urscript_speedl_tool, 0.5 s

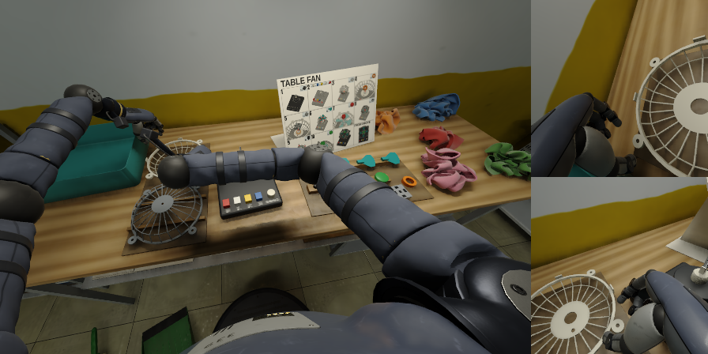R -241 424 414, -53 76 37, 58 0 82, 29, tips 15 16 125, 15 77 125, 6 43 75, -10 40 66, -21 39 60. L -428 424 547, -14 99 10, -58 0 -82, 28, tips 15 -17 124, 15 -77 125, 6 -44 75, -10 -40 66, -21 -39 59. Camera 511, 0 77 64, 100 0 0

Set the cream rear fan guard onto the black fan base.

speedl(in_tool([-0.025, 0.004, 0.032, 0.01, -0.01, -0.01]), a=5) # right
rq_move(201) # right
set_thumb([0.000, 0.010, -0.001]) # right
set_index([0.000, -0.009, 0.000]) # right
set_middle([0.000, 0.000, 0.000]) # right
set_ring([0.000, 0.000, 0.000]) # right
set_little([0.000, 0.000, 0.000]) # right
speedl(in_tool([0.013, -0.003, 0.053, 0.00, 0.00, -0.02]), a=5) # left
rq_move(210) # left
set_thumb([0.000, -0.013, -0.001]) # left
set_index([0.002, 0.013, -0.001]) # left
set_middle([0.000, 0.000, -0.003]) # left
set_ring([0.000, 0.000, 0.000]) # left
set_little([0.000, 0.000, 0.000]) # left
